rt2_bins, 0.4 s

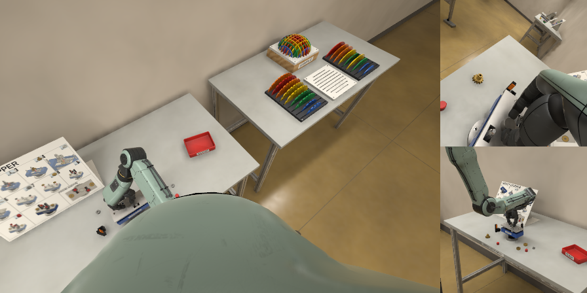R 420 342 113, -1 2 -100, -49 87 2, 10, tips 19 35 149, 21 74 150, 8 53 78, -13 49 70. Base. Camera 99 -10 988, 53 -8 -85, -15 -99 0

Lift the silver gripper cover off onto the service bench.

0 136 126 174 128 128 123 255 128 128 128 128 128 128 128 128 127 128 129 127 128 128 128
